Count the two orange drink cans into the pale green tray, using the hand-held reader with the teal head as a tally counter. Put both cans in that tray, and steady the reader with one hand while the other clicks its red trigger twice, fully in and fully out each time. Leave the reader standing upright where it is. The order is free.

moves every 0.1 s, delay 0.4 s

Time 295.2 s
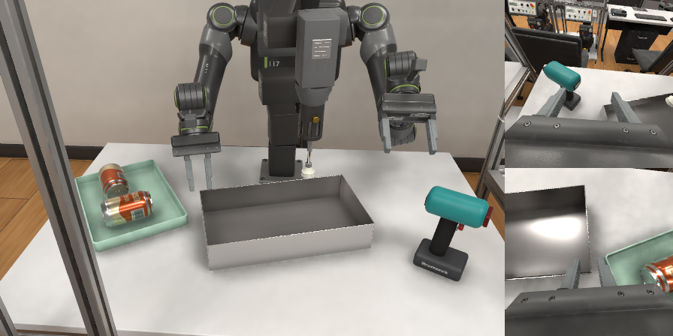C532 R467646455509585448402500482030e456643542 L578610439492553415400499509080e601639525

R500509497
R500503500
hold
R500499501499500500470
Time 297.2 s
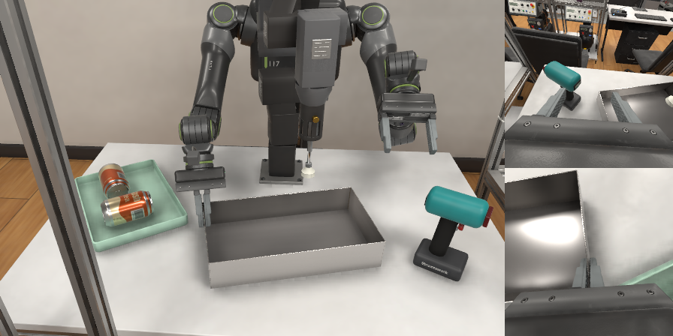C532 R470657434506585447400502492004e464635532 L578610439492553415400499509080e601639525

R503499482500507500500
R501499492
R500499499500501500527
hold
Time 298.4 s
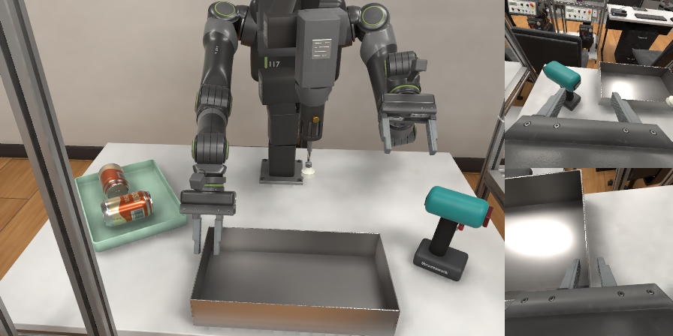C532 R473657416495585447400500509030e471615519 L578610439492553415400499509080e601639525

hold
R499498504
hold
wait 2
R500489507
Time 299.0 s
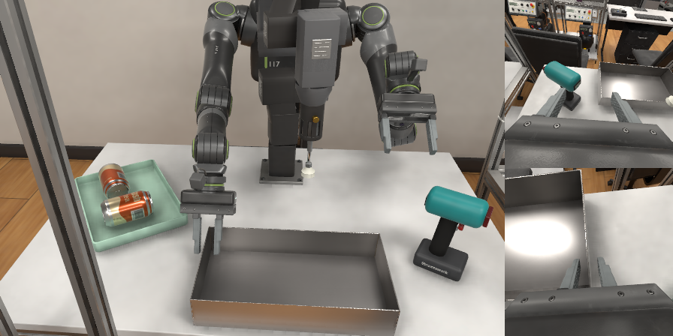C532 R473657417495585447400500509030e471615519 L578610439492553415400499509080e601639525

R500478512
R500468517
R500461521
R495461526499500500500
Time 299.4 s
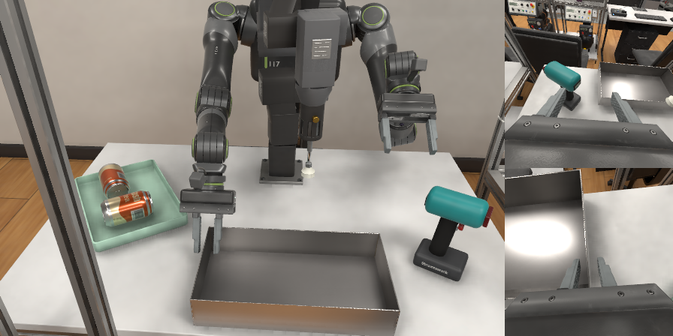C532 R473655418495585447400500509030e471617520 L578610439492553415400499509080e601639525

R490464530498500500500
R487468532497500500500
R486471531497500500540
R489478526498500500540
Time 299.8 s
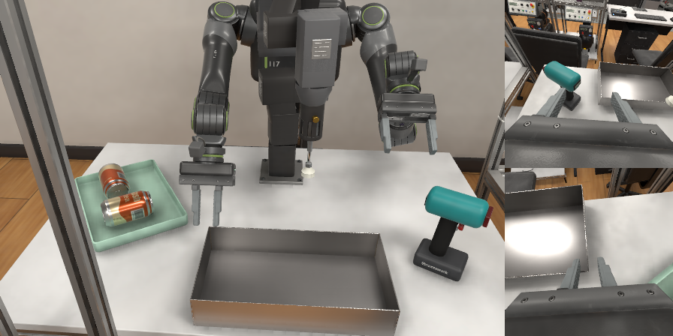C532 R472639426495584446400500509030e468622523 L578610439492553415400499509080e601639525

R492484518498500500540
R496492510499500500540
R499497503500500500540
R500499501500500500528
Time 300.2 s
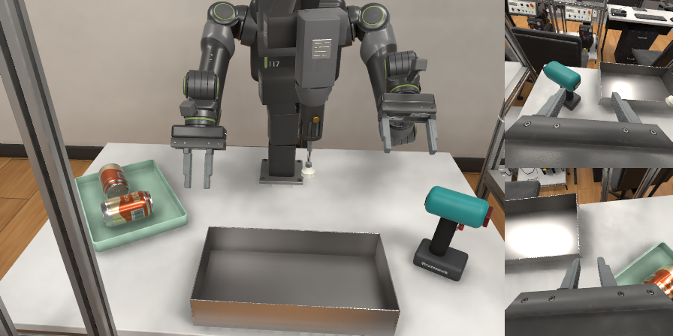C532 R467627439495582442400500509034e461628527 L578610439492553415400499509080e601639525

hold
hold
hold
hold
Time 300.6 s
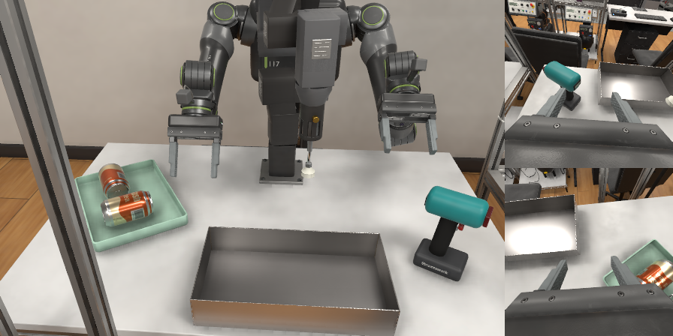C532 R466625441495581442400500509091e460628528 L578610439492553415400499509080e601639525

hold
R500499500
hold
R500499500
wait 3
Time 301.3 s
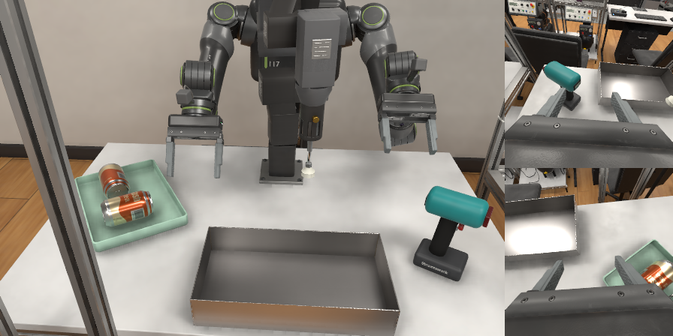C532 R466625441495581442400500509091e460628528 L578610439492553415400499509080e601639525

hold
hold
hold
hold
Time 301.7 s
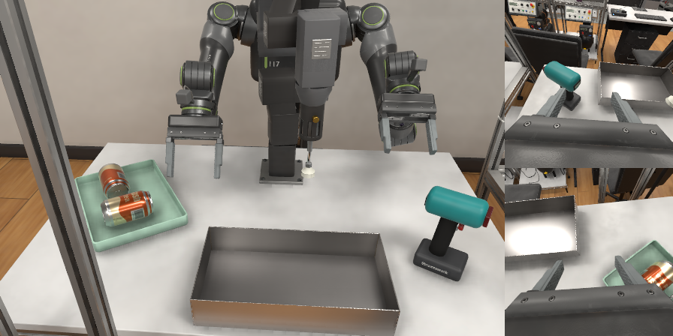C532 R466625441495581442400500509091e460628528 L578610439492553415400499509080e601639525

hold
hold
hold
hold
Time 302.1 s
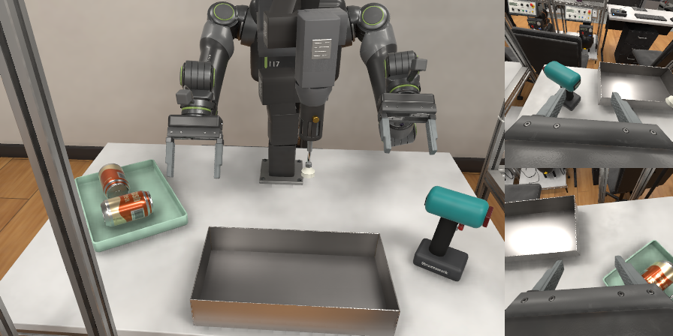C532 R466625441495581442400500509091e460628528 L578610439492553415400499509080e601639525

hold
hold
hold
hold
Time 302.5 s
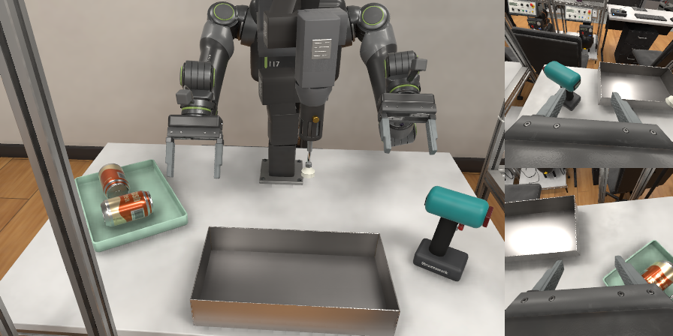C532 R466625441495581442400500509091e460628528 L578610439492553415400499509080e601639525

done
